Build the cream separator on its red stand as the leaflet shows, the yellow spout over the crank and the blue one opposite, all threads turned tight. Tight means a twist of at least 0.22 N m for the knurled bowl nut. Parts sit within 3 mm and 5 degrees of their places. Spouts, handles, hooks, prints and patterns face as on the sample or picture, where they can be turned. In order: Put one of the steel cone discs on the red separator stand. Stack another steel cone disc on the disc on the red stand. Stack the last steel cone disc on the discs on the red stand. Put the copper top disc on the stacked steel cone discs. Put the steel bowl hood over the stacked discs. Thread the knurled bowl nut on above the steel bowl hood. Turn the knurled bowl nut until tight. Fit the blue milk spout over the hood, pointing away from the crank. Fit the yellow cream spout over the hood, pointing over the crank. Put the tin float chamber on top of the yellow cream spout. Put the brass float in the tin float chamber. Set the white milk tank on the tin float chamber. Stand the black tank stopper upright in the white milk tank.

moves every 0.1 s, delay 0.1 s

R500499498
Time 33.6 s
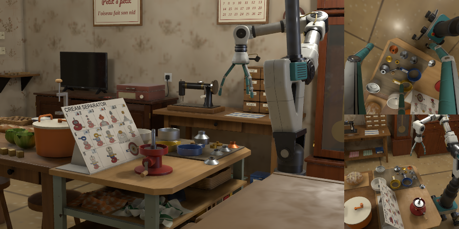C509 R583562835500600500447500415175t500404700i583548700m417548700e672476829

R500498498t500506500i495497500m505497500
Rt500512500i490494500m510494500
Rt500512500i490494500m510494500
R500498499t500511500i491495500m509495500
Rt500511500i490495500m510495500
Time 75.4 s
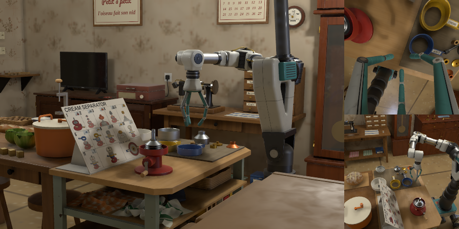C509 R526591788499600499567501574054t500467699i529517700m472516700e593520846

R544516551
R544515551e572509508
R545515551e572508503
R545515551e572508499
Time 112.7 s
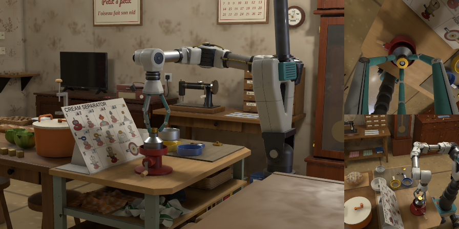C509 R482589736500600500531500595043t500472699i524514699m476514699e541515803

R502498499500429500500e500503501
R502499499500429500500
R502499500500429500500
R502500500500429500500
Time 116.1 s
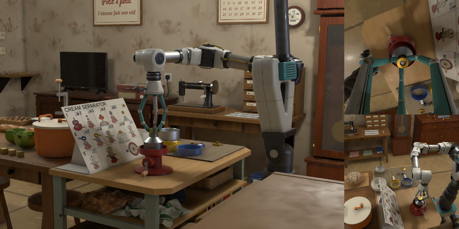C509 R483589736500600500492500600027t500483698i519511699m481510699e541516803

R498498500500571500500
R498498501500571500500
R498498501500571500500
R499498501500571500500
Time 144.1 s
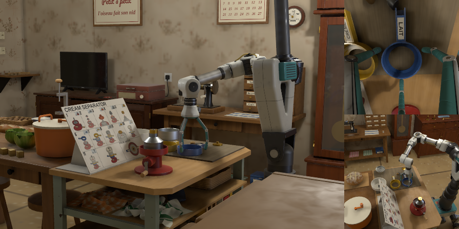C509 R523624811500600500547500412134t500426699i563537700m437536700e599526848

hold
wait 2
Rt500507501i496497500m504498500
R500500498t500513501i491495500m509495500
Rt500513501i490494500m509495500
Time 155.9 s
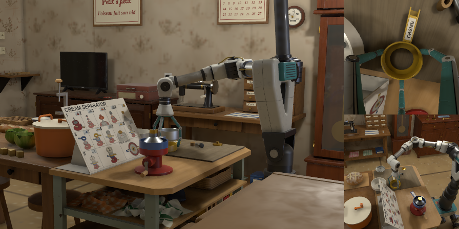C509 R492624828500600500567500426113t500437699i555532699m446531699e579530840

R502464495500499500500
R505453491500497500500
R508451487500490500500
R510456484500484500500
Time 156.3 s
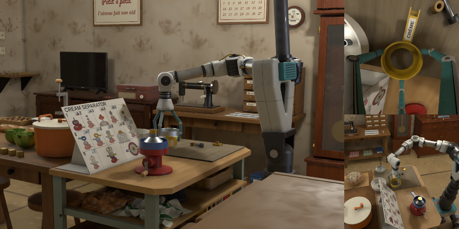C509 R493616827500600500568500427113t500438699i555532699m446531699e580526841

R510465483500478500500e507483502
R510471483500476499500
R510477483500475499500
R510480483500475499500i479486500
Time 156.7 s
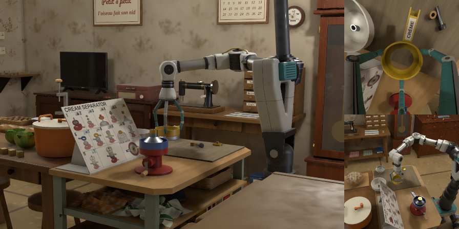C509 R496603822499600500582500443113t500438699i555532699m446531699e583520842

R510481483500475500500
R510482483500475500500
R511483482500475500500
R511483481500475500500
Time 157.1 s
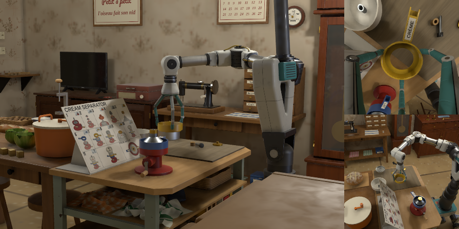C509 R499597817500600500595500469113t500438699i556532700m447531700e585517843

R510483481500476500500
R511484480500476500500
R511485480500475500500
R510486480500475500500
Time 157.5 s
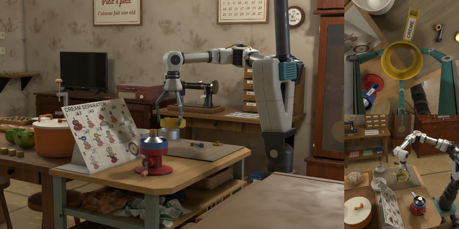C509 R503592811500600500600500497113t500438699i556532700m447531700e586515843

R509486479500475500500e500494499
R508486478500475499500e498493498
R506487477500475499500
R505487476500475500500
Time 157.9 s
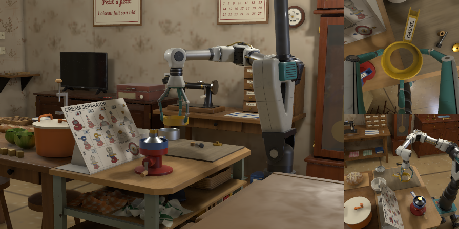C509 R506588805500600500597500526113t500438699i556532700m447531700e587513843

R503488476500476500500
R503488475500476500500
R501489475500475500500
R500490475500475500500
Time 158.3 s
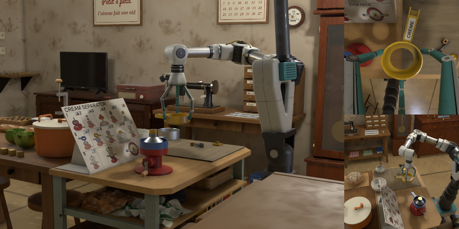C509 R507584797500600500585500552113t500438699i556532700m447531700e584511841

R499491475500475500500
R498491475500475500500
R496491475500475500500
R495492475500475500500e487496492
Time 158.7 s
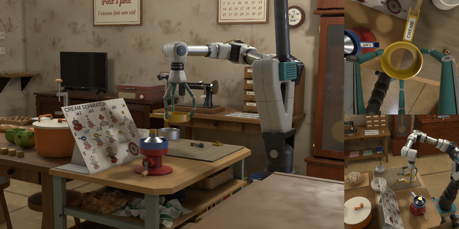C509 R507581790500600500567500575113t500438699i556532700m447531700e580511839

R494493475500475500500
R494493475500476501500
R493494475500476501500
R492494475500475501500
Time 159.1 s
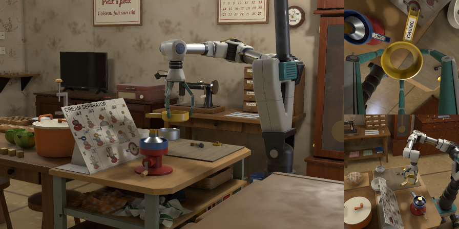C509 R505579782500600500543500590113t500438699i556532700m447531700e575509836

R491495475500475500500
R491495475500475500500
R491496476500475500500
R490496476500475500500
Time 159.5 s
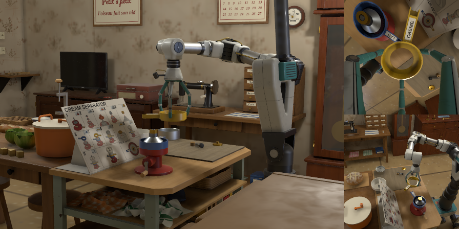C509 R502578774500600500515500599113t500438699i556532700m447531700e569509832

R489496477500475500500
R489496476500476500500m519487499
R488497476500476501500
R488497477500475501500
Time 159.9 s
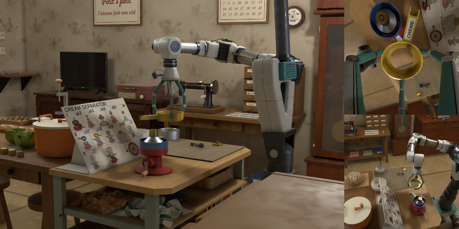C509 R499577766500600500486500599113t500438699i556532700m447531699e563509827

R488497477500475501500
R488497477500475500500e484498484
R489498476500475500500e484500484
R489498476500475500500e484499483
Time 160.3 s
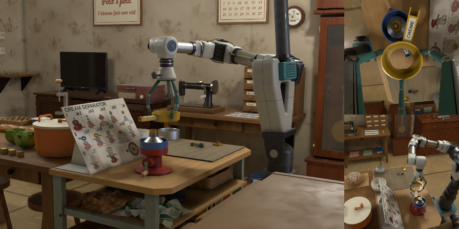C509 R495576759500600500459500591113t500437699i555532700m446531699e557510822

R488498476500475501500e485502484
R488498477500476501500
R487499475500476501500
R486500472500476500500
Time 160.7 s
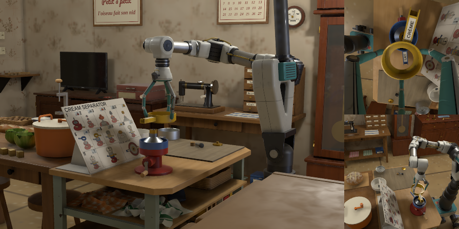C509 R491576751500600500434500575113t500437699i555532700m446531699e552509816

R483502467500479500500
R481505464500484500500
R485508470500490500500t501517500i480486499m520489499
R490509479
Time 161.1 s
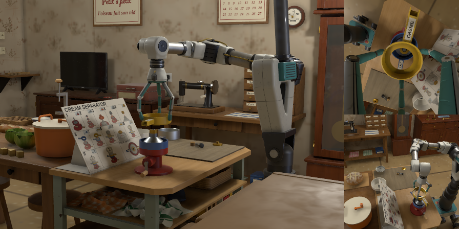C509 R485577742500600500418500557113t500437699i555532700m446531699e545511807

R496508490
R499505496
R500503498
hold
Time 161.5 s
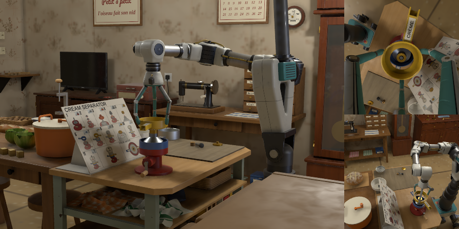C509 R483580737500600500415500553113t500438699i556532700m447531699e542512803

hold
hold
R501506499
R502513500
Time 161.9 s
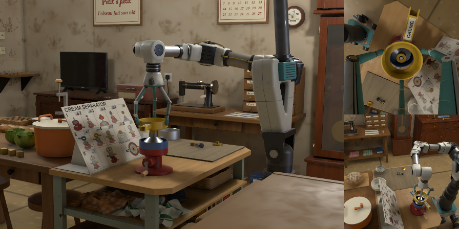C509 R483581737500600500415500553113t500438699i556532700m447531699e542513803

R502522500500501500500
R502526499
R501526498
R500522498
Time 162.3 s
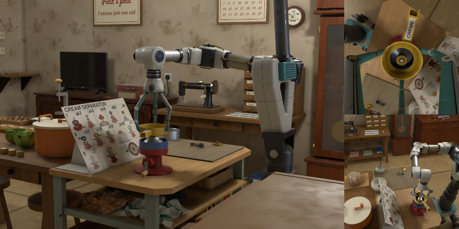C509 R483588737500600500416500554113t500438699i556532700m447531699e542516804

R501518498
R501512499
R501507499t501517500m519487499
hold
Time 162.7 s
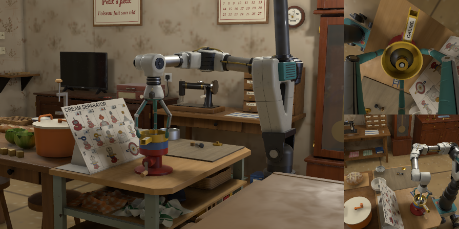C509 R483594737500600500416500554113t500438699i556532700m447531699e542520804

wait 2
Rt501513500i484490500m514491500
Rt500504500i495497500m505497500
R500498498t500499500i501500500m499500500
Rt500499500i501500500m499501500
Rt500498500i501501500m499501500
R500498499t500498500i502501500m498501500
R500492499t500494500i505503500m495503500
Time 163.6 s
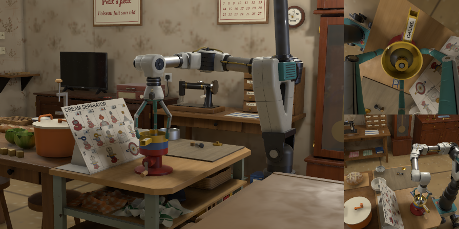C509 R483594737500600500416500554118t500435699i558533699m444532699e542520804

R500485499t500491500i508505500m491505500
R501476499i505503500m493504500
R501470499
R501471499
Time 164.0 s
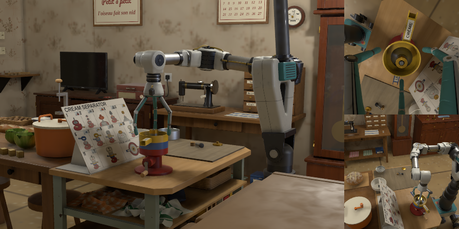C509 R483590737500600500416500554135t500426699i564537700m436537700e542518804

R501476498
R500485498
hold
hold
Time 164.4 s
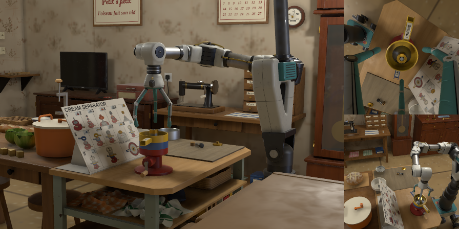C509 R483582737500600500416500554136t500426699i564537700m436537700e542514804

hold
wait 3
R501498499e499502501
Re499504502
Re498506502
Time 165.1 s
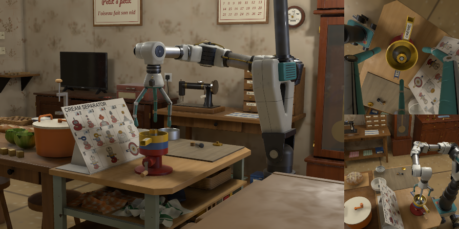C509 R483582737500600500416500554136t500426699i564537700m436537700e542514803

Re497508502
R500498498e496510502
Re495513502
Re494512502
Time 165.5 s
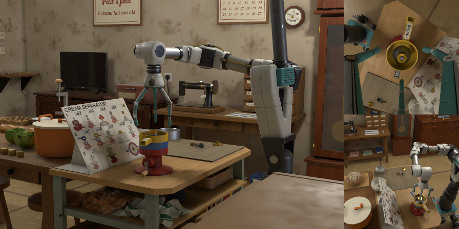C509 R483582737500600500416500554136t500426699i564537700m436537700e541516804

R501498498e494514503
Re493516503
Re493516503
Re493515503
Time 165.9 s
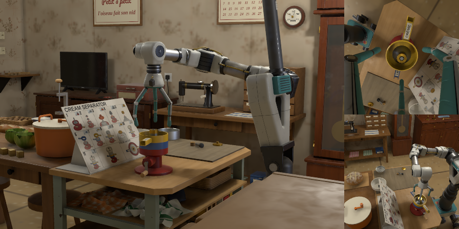C509 R483582737500600500416500554136t500426699i564537700m436537700e539520805

Re492515503
Re491517503
Re491518503
Re491516503
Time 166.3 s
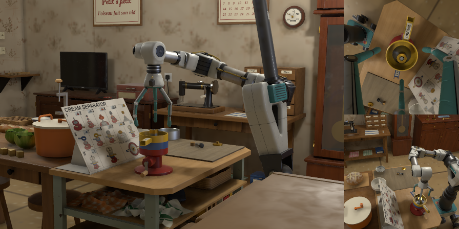C509 R483582737500600500416500554136t500426699i564537700m436537700e537525806

R501499498e491515502
Re491515502
Re492514502
R500500499e494511502
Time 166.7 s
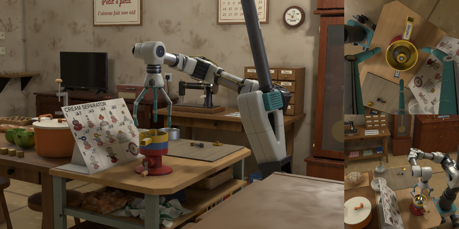C509 R483582737500600500416500554136t500426699i564537700m436537700e534530807

Re495509501
hold
hold
hold
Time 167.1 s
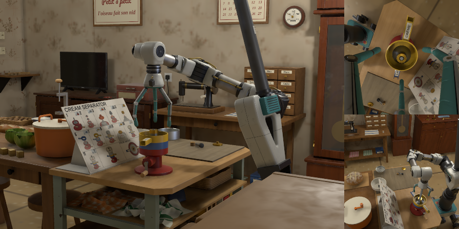C509 R483582737500600500416500554136t500426699i564537700m436537700e532533807

hold
hold
R501493504t500497500i503501500m497501500e504492502
R502485512500501500500e513481508
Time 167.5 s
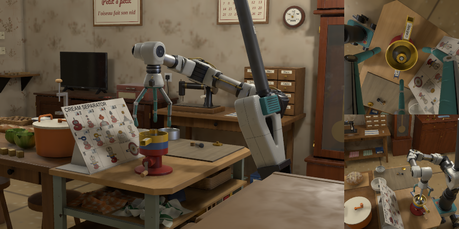C509 R483582737500600500416500554136t500426699i564537700m436537700e532533807

R503482530500505500500i502501500m498501500e526473520
R505486547500509500500e530480530
R506494561500514500500e532492539
R507501567500519500500e533502543
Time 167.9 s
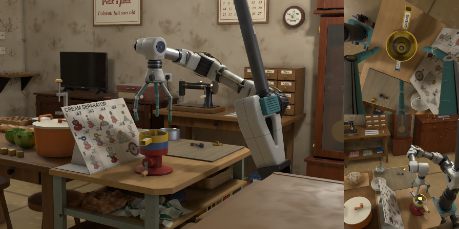C509 R484577748500600500419500559141t500423699i567538700m433538700e539525812

R506507570500522500500
R507509570500524500500
R507511569501524500500
R507513569501524500500
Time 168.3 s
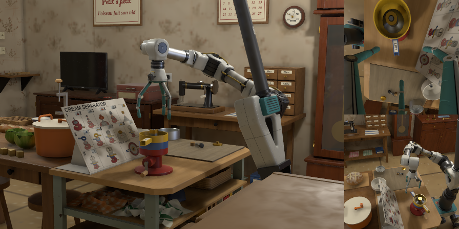C509 R486579771500600499436500577141t500423699i567538700m433538700e550527827

R506514570501524499500
R507514570500524499500
R507514570500524500500e534512527
R507514569501525500500
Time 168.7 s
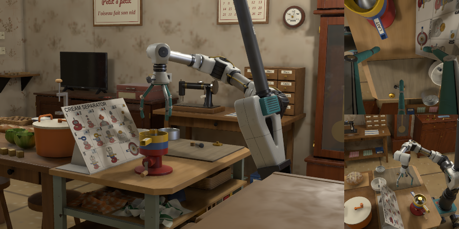C509 R488584795500600499460501592141t500423699i567538700m433538700e561531838

R507513569501525500500
R507513569501524500500
R507514570501524500500
R507514570501524500500
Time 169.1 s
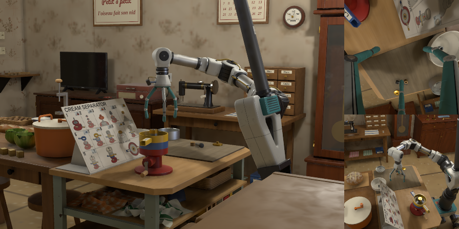C509 R490589819500600499488501599141t500423699i567538700m433538700e572535845

R507513569501524500500
R507514569501524500500
R507514569501524500500e511508507
R507514569501524500500
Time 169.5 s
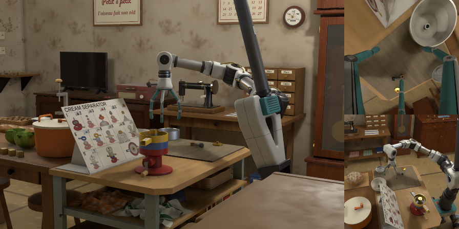C509 R492594842500600500516500599141t500423699i567538700m433538700e578539850

R507513569501524500500
R507513569501524500500
R507514570501525500500
R507515569501524500500
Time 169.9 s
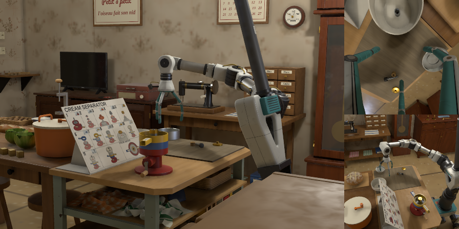C509 R494599866500600499542500591141t500423699i567538700m433538700e581542851

R507516569501522500500
R507518567501518500500
R506519560501513501500
R506519550502508501500
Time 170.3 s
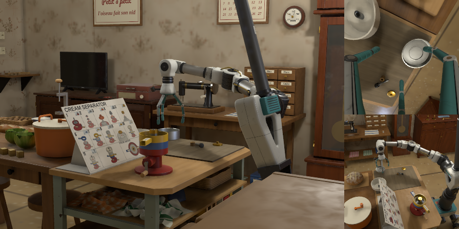C509 R496605890501600499563501577141t500423699i567538700m433538700e576545851

R504516534
R503514519
R501509508
R501506501
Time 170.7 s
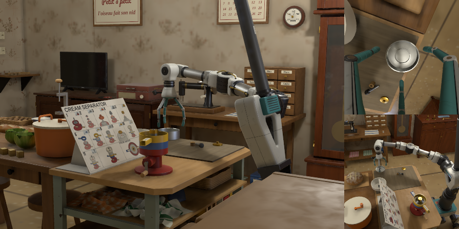C509 R496611901500600500567500574141t500423699i567538700m434538700e569549848

hold
hold
hold
hold
hold
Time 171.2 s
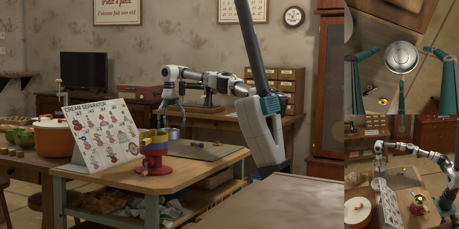C509 R496612902500600500567500574141t500423699i567538700m433538700e569550848

hold
R502498497
hold
hold
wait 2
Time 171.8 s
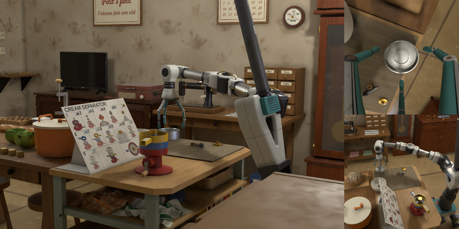C509 R497612902500600500567500574141t500423699i567538700m434538700e570550849

R502504497t500502500i499500500m501500500
R502510496t500507501i493496501m507496501
R502516496t500503500i498499500m502499500
R501518497t500504500i496498500m504498500
R501516497t500499500i501501500m499501500
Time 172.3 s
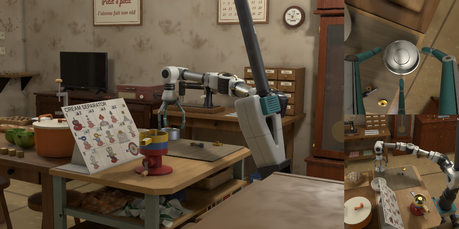C509 R497615901500600500567500574131t500428700i563536700m438536700e571551850

R502512498i501500500m499500500
R501507498
hold
hold
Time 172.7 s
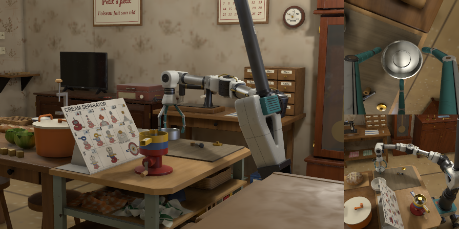C509 R497620901500600500567500574133t500427700i563536700m437536700e572554850

hold
hold
R501499497t500505500i496498500m504498500
Rt500511500i491496500m509495500
Rt500511500i491495500m509495500
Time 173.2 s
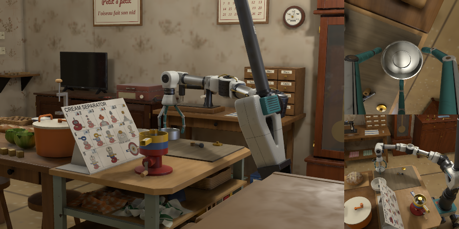C509 R497620901500600500567500574128t500430700i561535700m439535700e572554850

R501499498t500511500i491495500m509495500
Rt500499500i502501500m509495500
Rt500505500i493495500m507496500
Rt500512500i484490500m514492500
